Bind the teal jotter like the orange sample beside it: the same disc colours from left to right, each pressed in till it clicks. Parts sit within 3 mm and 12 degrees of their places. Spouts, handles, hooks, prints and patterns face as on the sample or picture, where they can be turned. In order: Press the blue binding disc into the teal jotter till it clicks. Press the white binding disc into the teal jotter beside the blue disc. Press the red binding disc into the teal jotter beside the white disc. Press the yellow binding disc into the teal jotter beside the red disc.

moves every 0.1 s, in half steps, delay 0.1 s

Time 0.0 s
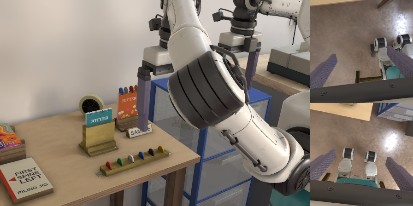C523 R564594502500600500578500562128e634539527 L515591440500600500578500562128e522542368

hold
B504500495
B513500481
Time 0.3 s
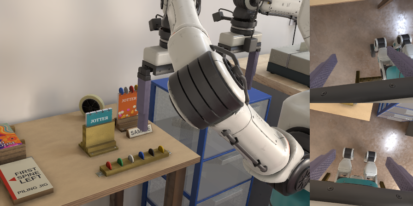C523 R564594502500600500579500562128e634539527 L515591441500600500578500562128e522542368

B526499463
L497502507 B536498448
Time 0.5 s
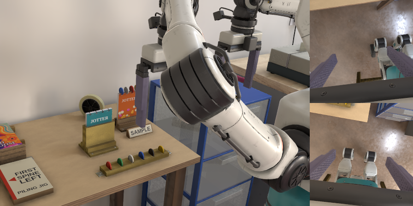C523 R565594506500600500581500559128e635539528 L513591447500600501581500559128e519542372

R500502507 B542498440
B542498439
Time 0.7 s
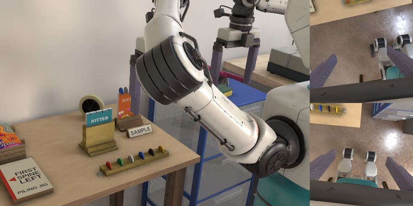C523 R566594519500600500585500552128e638539533 L509591464500600500585500552128e510542386

B538498445
B529498457
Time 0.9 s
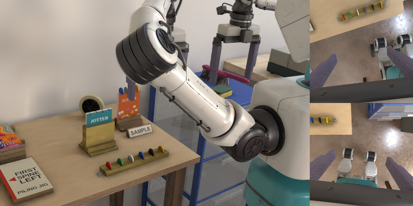C523 R569594532500600500590500544128e642539539 L507591482500600500590500544128e501541405

B517499474
R500498494
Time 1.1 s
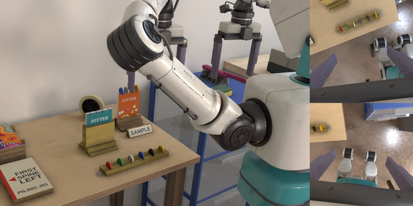C523 R572594540500600500592500538128e646539544 L507591494500600500592500539128e495541420

R498498493 L501498493
hold
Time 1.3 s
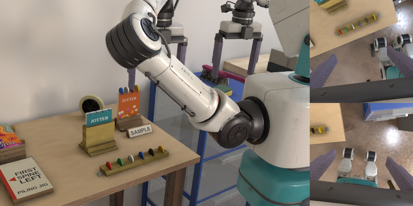C523 R572594540500600500593500538128e646539545 L508591495500600500593500538128e494541424

hold
hold
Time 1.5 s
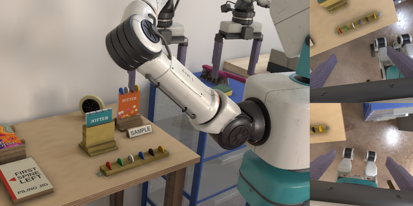C523 R572594539500600500593500538128e646539544 L508591494500600500592500538128e494542422

hold
hold
L497516509500496500460
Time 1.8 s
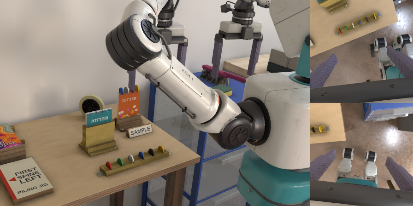C523 R572594540500600500593500538128e646539544 L508591494500600500592500538128e494542422

L494536519500492500460
L490560529500488500460
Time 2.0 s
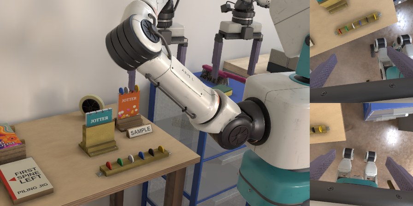C523 R572594540500600500593500538128e646539544 L508592495500600500592500539128e494542423

L489578536500482500500
L487588537500480500500
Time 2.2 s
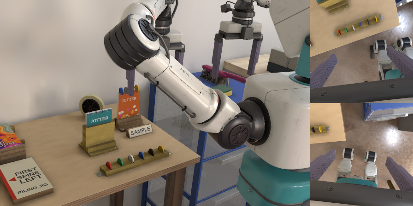C523 R572594540500600500593500538128e646539544 L506598498500600500590500543128e493542425

L487592537500480500460
L487596534503482500460
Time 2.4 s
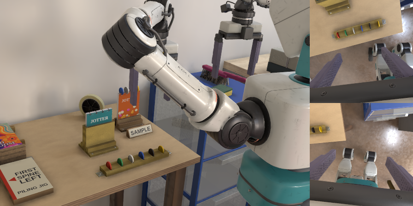C523 R572594540500600500593500538128e646539544 L505608502500600499587501550090e491543429

L488598530503486500460
L491598527503492500460
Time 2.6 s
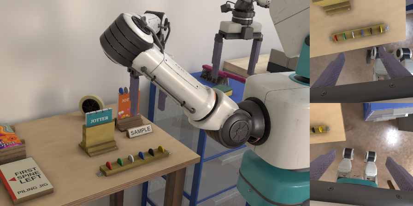C523 R572594540500600500593500538128e646539544 L504619506500600499583501556076e490544433

L492598526501498501472
L494594521
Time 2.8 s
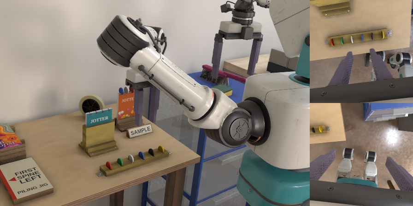C523 R572594540500600500593500538128e646539544 L503630509500600500581500559036e488545437

L495588514
L496568510
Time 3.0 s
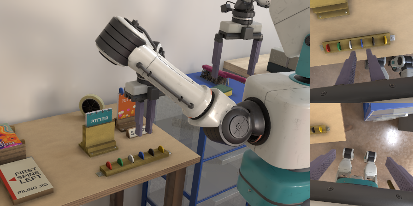C523 R572594540500600500593500538128e646539544 L502640511500600499581501559026e486547443

L497544506501500499500
L497522503e499502510
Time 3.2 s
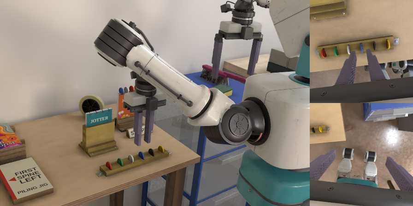C523 R572594540500600500593500538128e646539544 L502648512500600499581501559026e485549447

hold
hold
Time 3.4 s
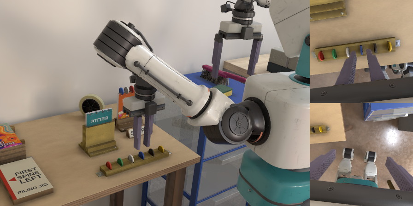C523 R572594540500600500593500538128e646539544 L501651513500600500581500559026e485549448

hold
hold
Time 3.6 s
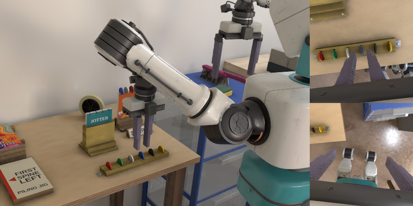C523 R572594540500600500593500538128e646539544 L501651513500600500581500559026e485549448

hold
L503516500
L503534500
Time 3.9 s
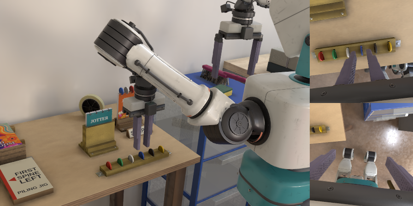C523 R572594540500600500593500538128e646539544 L501651513500600500581500559026e485549448

L500540500
L500536500
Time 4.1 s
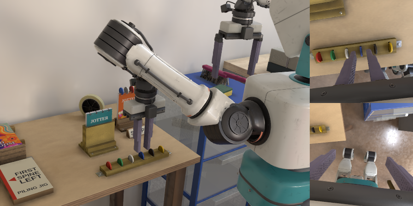C523 R572594540500600500593500538128e646539544 L502655513500600500581500559026e485550450

L501522499501500501500
hold
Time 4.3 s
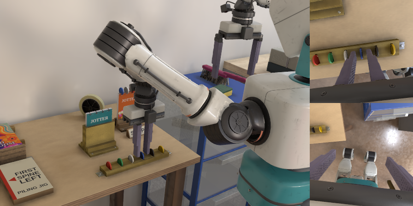C523 R572594540500600500593500538128e646539544 L501659513500600500581500559026e484551452

hold
L500500500500500500474
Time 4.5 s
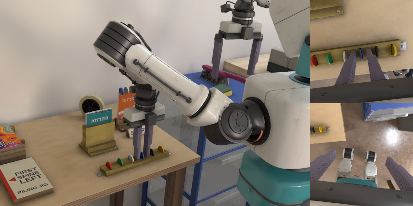C523 R572594540500600500593500538128e646539544 L502660513500600500581500559026e484551452

L500500500
hold
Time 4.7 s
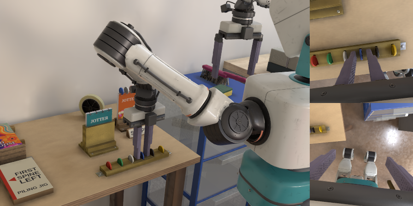C523 R572594540500600500593500538128e646539544 L502660513500600500581500559026e484551452

hold
L500496500
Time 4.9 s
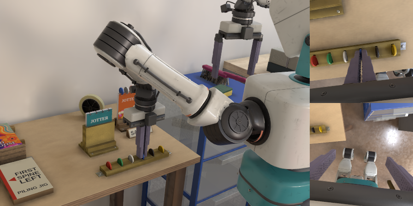C523 R572594540500600500593500538128e646539544 L502660513500600500581500559004e484551452

L500482500
L499464501
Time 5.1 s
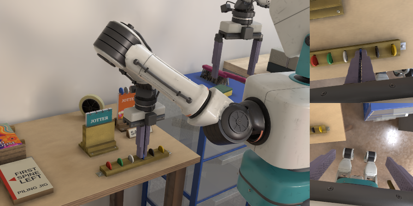C523 R572594540500600500593500538128e646539544 L502659513500600500581500559003e484551452

L492448503
L479436505
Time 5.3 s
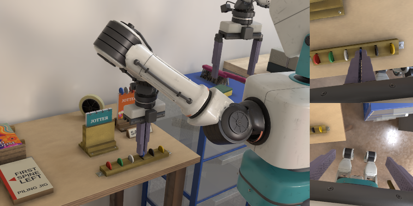C523 R572594540500600500593500538128e646539544 L502656513500600501581500559003e485550450

L466424510
L455416513
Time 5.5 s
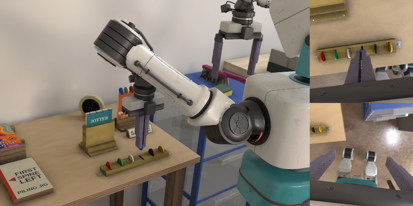C523 R572594540500600500593500538128e646539544 L499649513500600501581500559003e485549446

L448414515
L443418515
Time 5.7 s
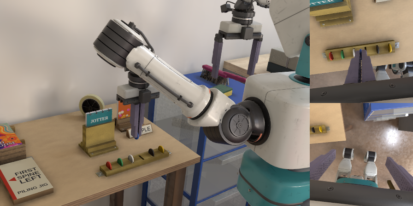C523 R572594540500600500593500538128e646539544 L495639515500600501581500559003e485548443

L434424518
L427430520
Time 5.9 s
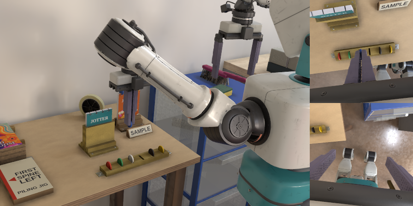C523 R572594540500600500593500538128e646539544 L488630516500600501581499559003e486547442

L419444523
L410458523
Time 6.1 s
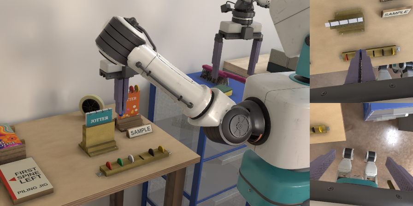C523 R572594540500600500593500538128e646539544 L481622519500600501581499559003e487546444

L409478525
L415496524
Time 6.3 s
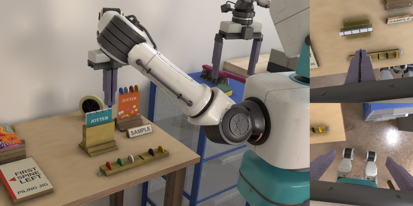C523 R572594540500600500593500538128e646539544 L471617521501600500581499559003e487547448

L438514519e487528532
L465524514e487526517
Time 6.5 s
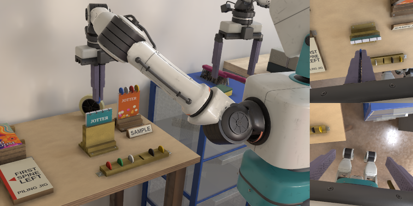C523 R572594540500600500593500538128e646539544 L462616524501600500581499559003e486548453

L485518505
hold
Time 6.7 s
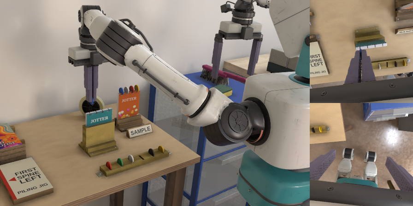C523 R572594540500600500593500538128e646539544 L458619525500600500581500559003e485551455

L500500500
hold
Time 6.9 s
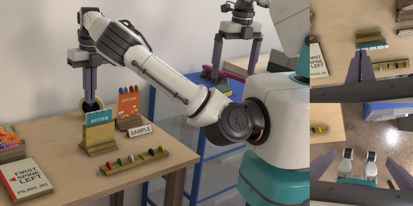C523 R572594540500600500593500538128e646539544 L457620525500600500581500559003e484551455

L500504500
L500514500
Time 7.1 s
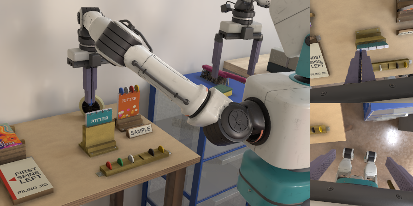C523 R572594540500600500593500538128e646539544 L457620525500600500581500559003e484551455

L499524499
L500530497
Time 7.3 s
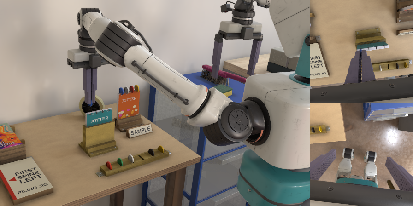C523 R572594540500600500593500538128e646539544 L457621525500600500581500559003e484552455

L501530499
L500526500
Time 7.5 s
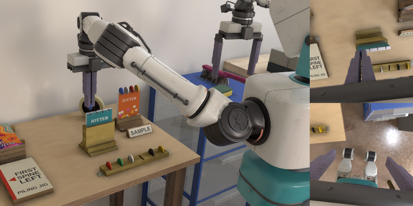C523 R572594540500600500593500538128e646539544 L457624525500600500581500559003e484553455

L500524500
L500522500
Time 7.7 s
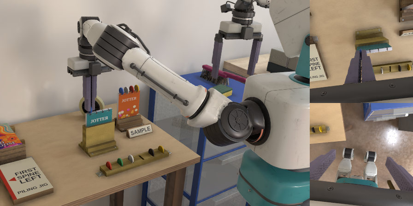C523 R572594540500600500593500538128e646539544 L457627525500600500581500559003e483554455

L501522499
L500524500499502499500
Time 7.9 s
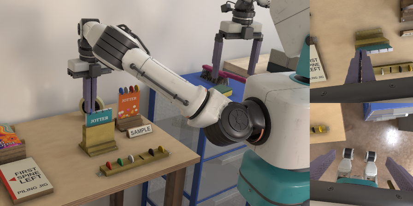C523 R572594540500600500593500538128e646539544 L457628525499600501581500559003e483554455

L500522500
L500514500
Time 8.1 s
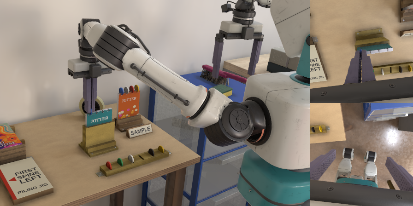C523 R572594539500600500593500538128e646539544 L457628525499600501581500558003e483554455

L501504499
L501496499
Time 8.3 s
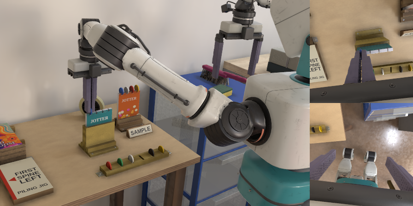C523 R572594540500600500593500538128e646539544 L457628525499600500581500558003e483554455

L500490500
L500488500
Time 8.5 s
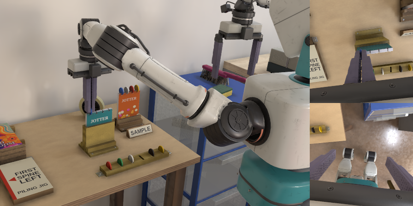C523 R572594540500600500593500538128e646539544 L457628525500600500581500558003e483554455

hold
hold
